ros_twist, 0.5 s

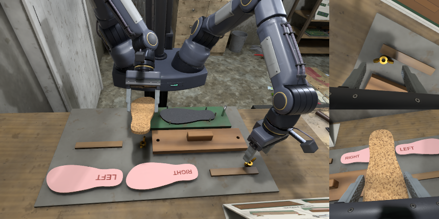R 449 -91 149, 74 -6 -67, -8 -100 0, 77. L 597 263 80, 0 0 -100, 34 -94 0, 70. Base. Camera 900 -87 578, -72 11 -69, 10 99 6

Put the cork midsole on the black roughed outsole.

right_twist: {linear: {x: -0.056, y: 0.157, z: -0.002}, angular: {x: -0.08, y: 0.16, z: 1.41}}
right_gripper: {position: 0.067}
left_twist: {linear: {x: 0.000, y: 0.000, z: 0.000}, angular: {x: 0.00, y: 0.00, z: 0.00}}
left_gripper: {position: 0.070}
cmd_vel: {linear: {x: 0.000, y: 0.000}, angular: {z: 0.000}}
